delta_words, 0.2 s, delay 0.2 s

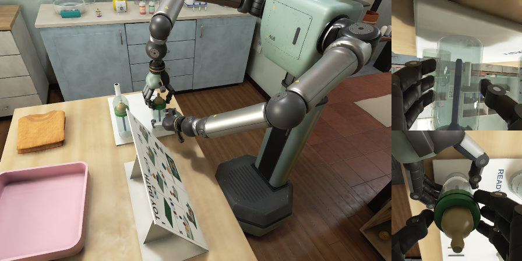R -117 616 849, 0 100 0, -92 0 -40, 58, tips 0 -38 144, 23 29 146, 0 38 147, -23 31 146. L -111 700 842, -57 44 69, -77 0 -64, 53, tips 0 36 144, 23 -32 147, 0 -34 147, -23 -33 147. Base. Camera 1569, 4 67 74, 100 -6 0

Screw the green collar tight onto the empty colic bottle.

R up 1 ccw 52 open 14t500493500i500513501m500507500r500511500 L near 1 tipaway 0 close 15t500464487i500520495m500521495r500522494 B500500500
